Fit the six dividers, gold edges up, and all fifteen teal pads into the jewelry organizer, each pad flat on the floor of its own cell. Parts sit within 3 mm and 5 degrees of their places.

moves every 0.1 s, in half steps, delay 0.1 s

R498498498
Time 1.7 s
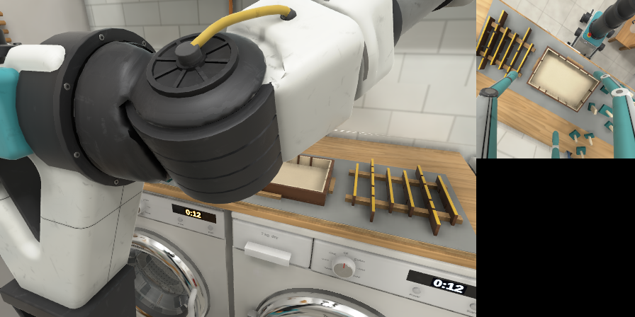C525 R537535434500600500407500536175t500404700i583548700m417548700e568476351

R511502492t500506500i495497500m505497500
R534510485t500512500i490494500m510494500
R569522473t500512500i490494500m510494500
R601534462t500511500i491495500m509495500
R624544453t500511500i490495500m510495500
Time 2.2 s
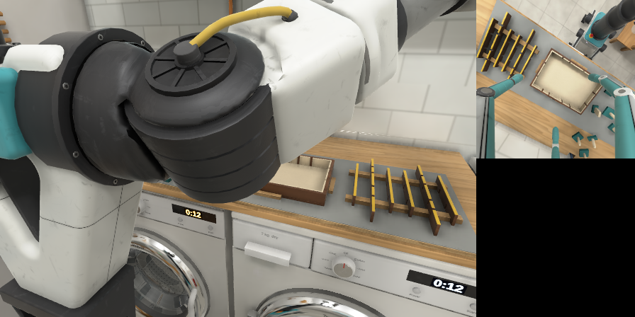C525 R544538431500600500407500536153t500417700i572541700m428542700e571477348

R634550449500502500500t500511500i491495500m509495500
R636552449t500511500i491495500m509494500
R634554449t500511500i491494500m509494500e538540433
R632556449500502498500t500511500i491494500m510494500e533540438
R630560450t500511500i490494500m510495500e528538443
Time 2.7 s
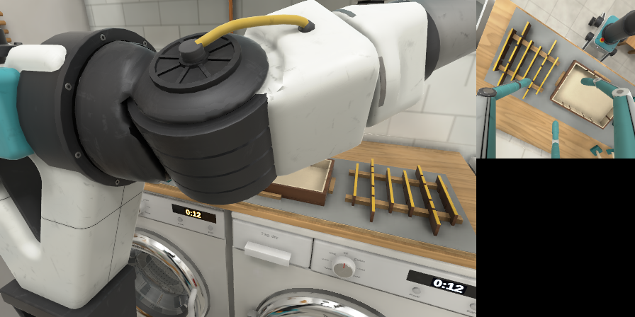C525 R573549421499600500407499536117t500436700i557533700m443532700e581486334

R630564452t500511500i490495500m510495500e525542450
R628570452t500511500i490495500m510494500e522544456
R625576455502502498500t500512500i490494500m510494500e519542463
R621584455t500512500i490494500m510494500
R609594459t500512500i490494500m510494500
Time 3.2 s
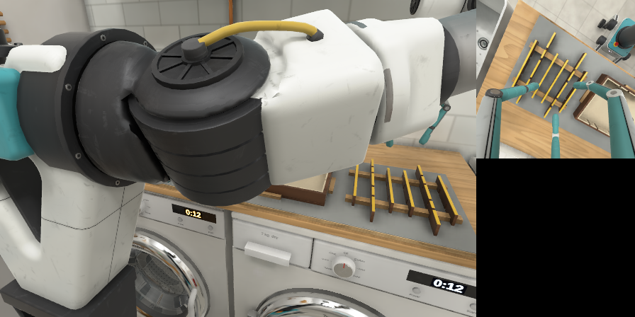C525 R600564411499600500407499537080t500455700i541524700m459523700e586494323

R595604463t500512500i489494500m511494500
R570602471500502498500t500513500i489494500m511494500
R542590481t500513500i489494500m511494500
R517560491t500506500i489494500m511494500
R504532497t500505500i495497500m505497500
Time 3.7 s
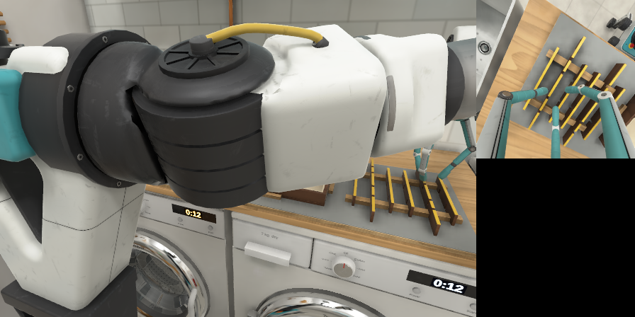C525 R617585405500600500408500538039t500476700i524514700m476514700e588503320

Ri496497500m504497500
Rt500509498i491495497m509495497
R496496499t500502499i498499499m502499499
Rt500498500i501500500m499501500
R496498499t500496501
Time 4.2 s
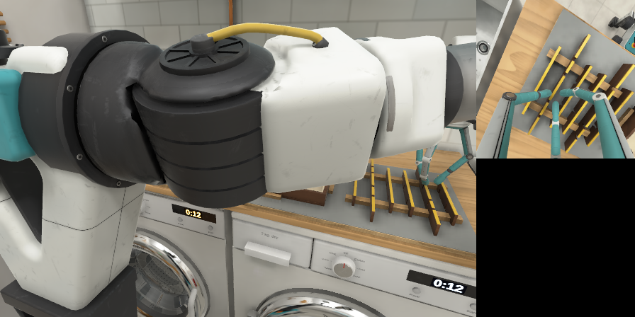C525 R618587405500600500408500538022t500482699i515509698m485509698e588505320

R498510498i501501501
R498524498
R498536498
R496540499t500503500i497498500m502499500
R496532499t500505500i496497500m503498500
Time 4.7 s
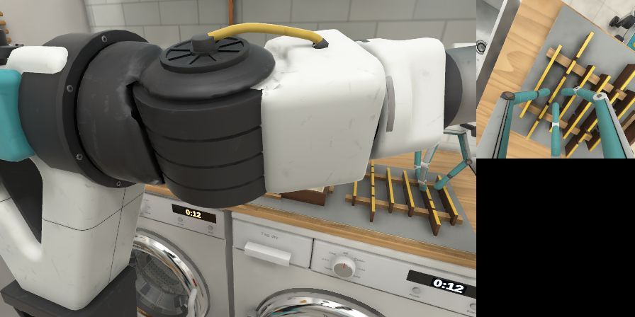C525 R618592405500600500408500538027t500479699i518510700m483510699e588506320

R496522499t500505500i496497500m503498500
Rt500505500i496497500m503498500
Rt500505500i496498500m503498500
Rt500505500i495498500m503498500
Rt500505500i495498500m503498500
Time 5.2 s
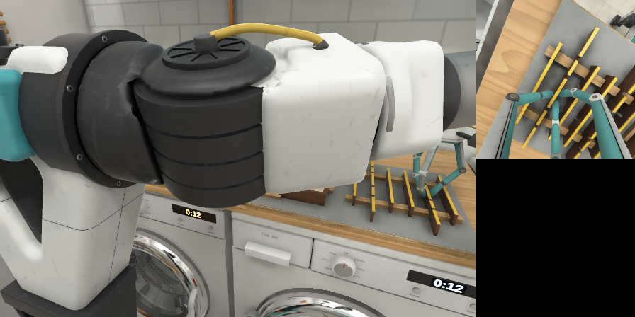C525 R617596405500600500408500538013t500488700i511506700m488507699e588508321

Rt500501500i495497500m503498501
Ri495496500m503498501
Ri495496499m499500500
Rt500511496i489492494m511493495
Rt500528488i470481482m532482483
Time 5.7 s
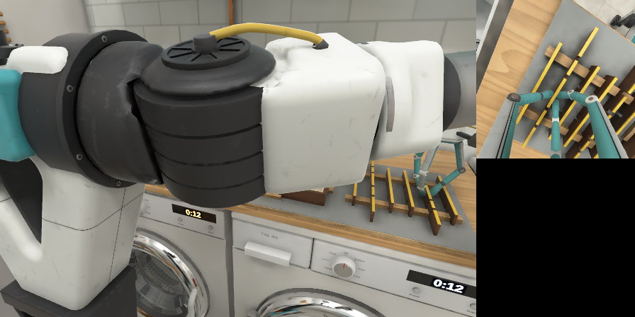C525 R617596405500600500408500538006t500488700i505504700m491505700e588508321

Rt500542478i455472466m547473468
Rt500544475i452470462m549471464
Rt500543476
R493494497t500541477
R493492497t500541478
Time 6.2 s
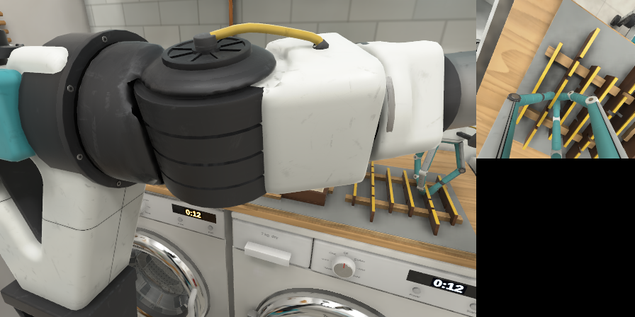C525 R618596405500600500408500538000t500493697i502505698m496505698e588508321

hold
hold
hold
R496476499
R494452499
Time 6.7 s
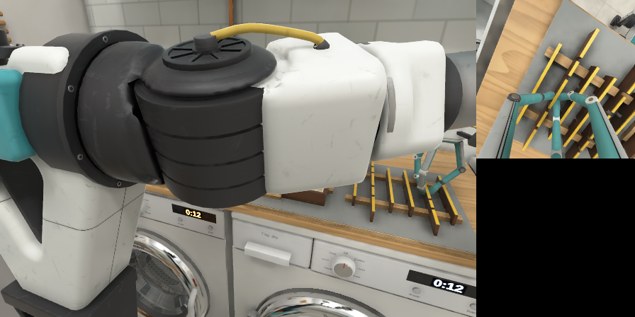C525 R617596405500600500408500538000t500493697i502505698m496505698e588508320

R484420502500494500500e496472501
R468404505500486500500
R429414515500472502500
R389440525500456502500
R359468534500442502500
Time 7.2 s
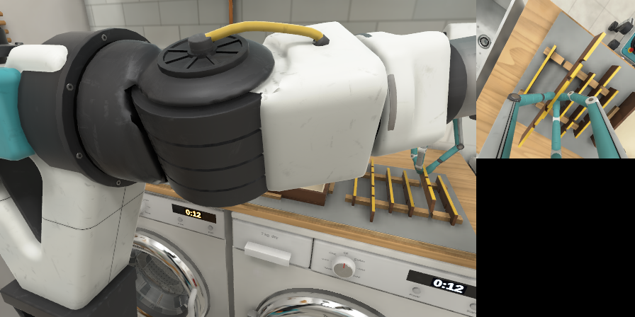C525 R611580406500600501404500529000t500493697i501505698m495505698e588502319

R346484538500432500500e494488525
R344492540500426502500e491488536
R342496538500420502500e489486544
R344498538501418504500
R342498538501416504500
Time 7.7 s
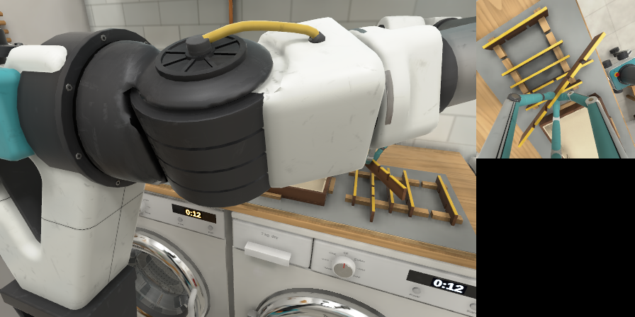C525 R579578415499600500402499478000t500493697i501505698m495505698e586499324

R344498538501416504500
R344496538500418502500
R344496538500420502500e468488580
R342498538498426502500
R346502538498434502500
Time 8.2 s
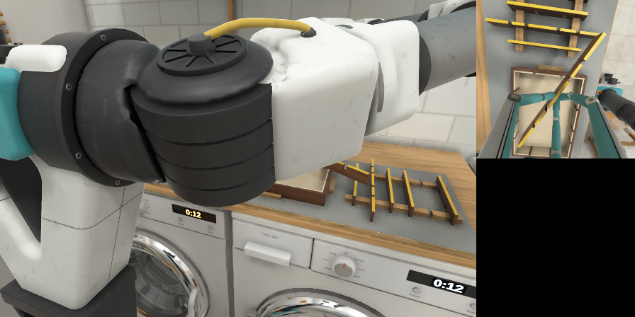C525 R547578423498600499432498427000t500493697i501505698m495505698e582497339

R354510537500444502500
R391528527500458502500
R429540515500474502500
R468534505500486502500
hold
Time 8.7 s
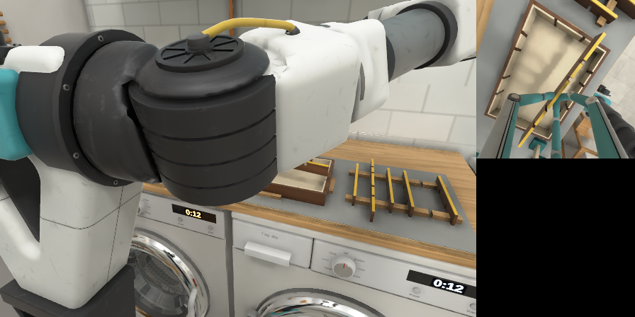C525 R523583429497600497460496408000t500493697i501505698m495505698e573497357

hold
R498498498
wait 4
R498498500
hold
hold
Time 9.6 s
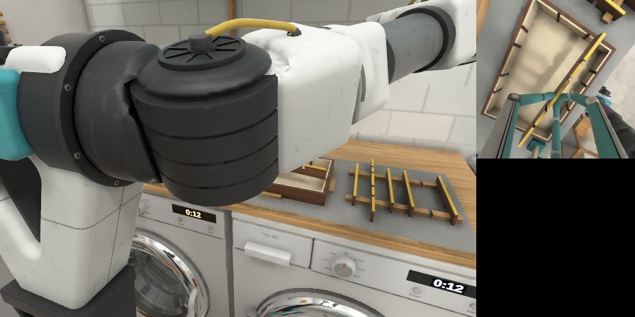C525 R522584430497600497462496408000t500493697i501505698m495505698e572499357

R498498498
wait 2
R498500500498496498500
R498504502496488499500
R499508504494484499500
R498510502494486499500
R498508500
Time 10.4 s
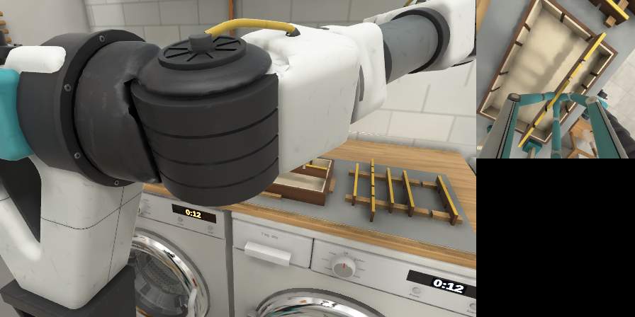C525 R523586430497600495468494406000t500493697i501505698m495505698e571499359

R498506498
hold
R498504498
R498504500
R498508498
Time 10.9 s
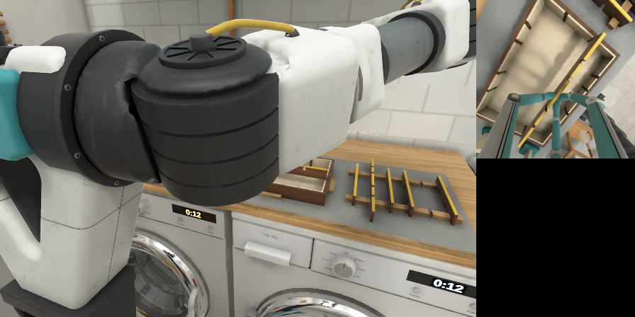C525 R523587430498600493470493405000t500493697i501505698m495505698e571500360

R498508498
hold
hold
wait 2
R496498501
R496498503500500502500
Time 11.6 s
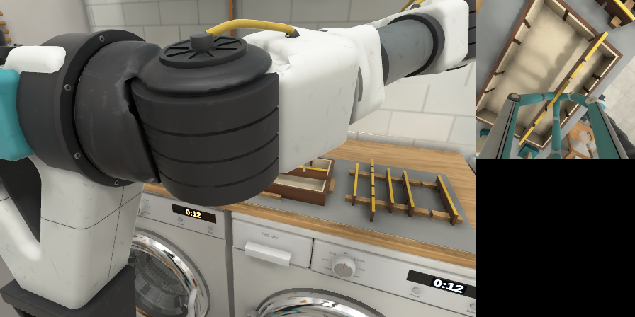C525 R523589430498600493470493405000t500493697i501505698m495505698e571501360

hold
R496498501
hold
hold
R496500499
R498502498
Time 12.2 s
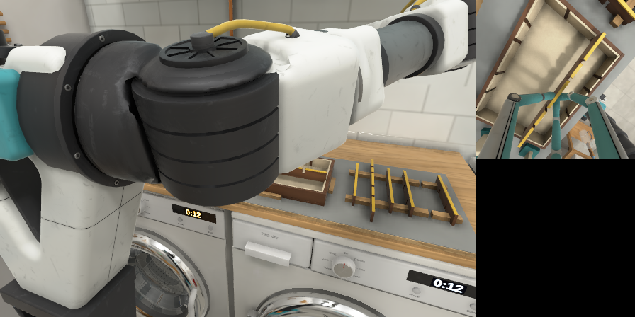C525 R523589430497600493470493405000t500493697i501505698m495505698e571501360

R497506496
R498508498
R496510499
R496510499
R496510499
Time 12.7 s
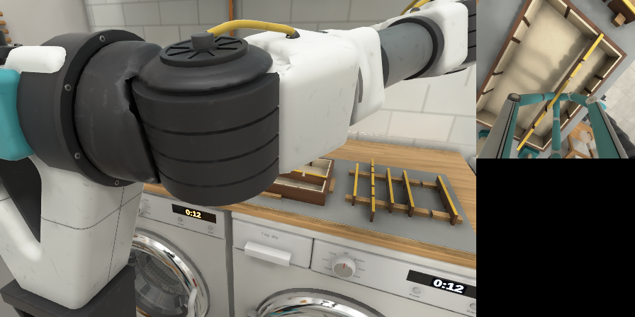C525 R523591430497600493470493405000t500493697i501505698m495505698e571502360

R496510499
R496510499
R496512499
R496512501
R496512499e498500502
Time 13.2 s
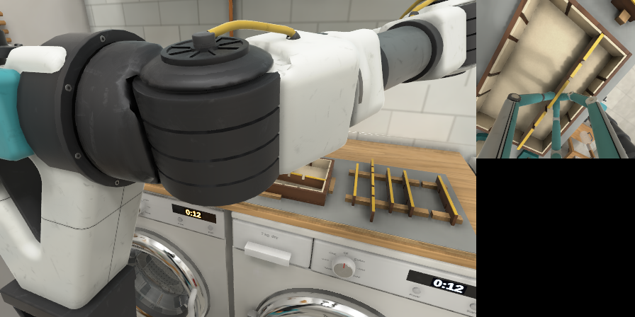C525 R523594430497600493470493405000t500493697i501505698m495505698e571503361

R498510498e500500500
R498504498
hold
hold
R498498500
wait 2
R498498498
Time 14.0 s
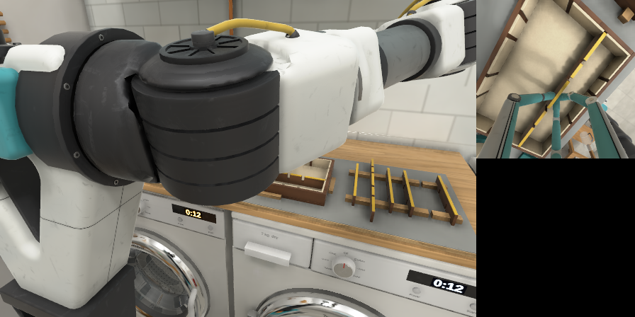C525 R522595430497600493470493405000t500493697i501505698m495505698e571503361

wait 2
Rm547470464
Ri454468463
Ri455468463m546470465
Rt500524490i474481483m526482484
Rt500502499i501498499m500498499
Rt500499500i505500500m495500500
Rt500499500i505500500m495500500
Rt500499499i505500500m496500500
Rt500499499i503500500m497501500
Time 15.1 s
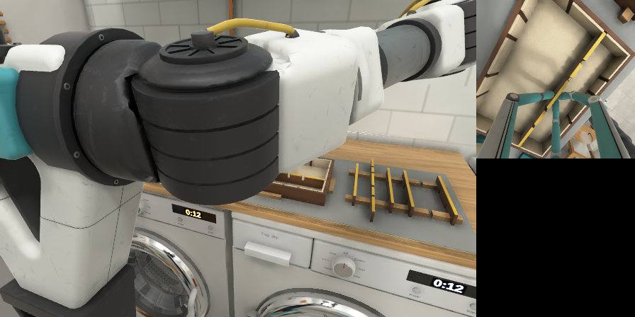C525 R522595430497600493470493405007t500490698i506507698m490506698e571503361

R498488498i501500500m500501500
R498464498502498498500t500495502i505499501m496501501
R514442496502488498500m497501501
R549426488502468498500t500495502i506500501m496502501
R592434478502444500500t500495501i506503501m496503501
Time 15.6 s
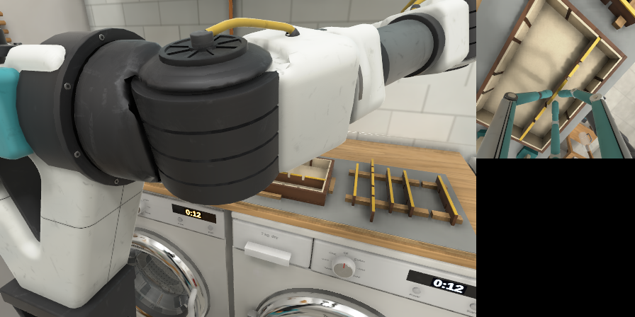C525 R524589430498600494473494404017t500485699i512506699m486507699e571501360

R629454472504420499500i506504500m496503500
R648478465504404499500t500497500
R656492464504392499500i502501500e545510412
R659496466504388499500m500500501
R659496466504386499500
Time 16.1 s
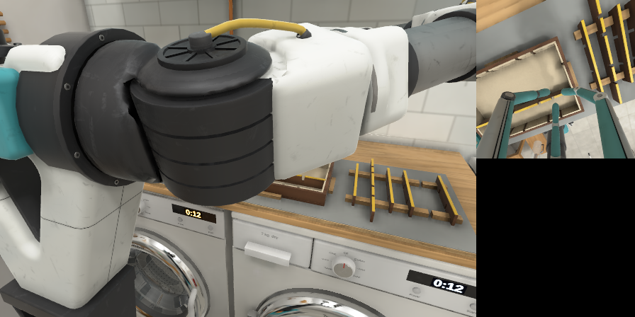C525 R552582424500600496534496406029t500479700i518510699m482511699e580500345

R657498466504390499500i499500500m501500500
R657502466504400501500
R639512469502418502500
R602526476502440500500
R558534485502464500500
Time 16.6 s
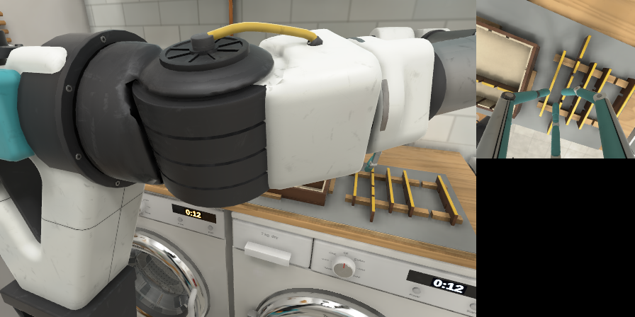C525 R584584418500600500587500451028t500479700i518510699m483510699e586504329

R523524494500482498500
hold
R498500498500498498500
hold
hold
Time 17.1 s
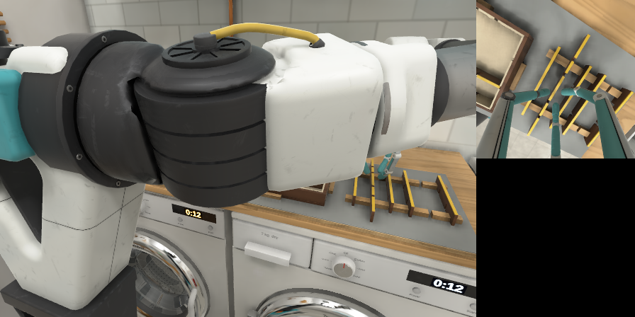C525 R590588416501600500592499461028t500479700i518510699m483510699e587507327

R496508499
R496520499e500506500
R496534499500500502500e500512502
R496540499t500503500i498499500m502499500e500514502
R498534498t500505500i496498500m504497500e500516502
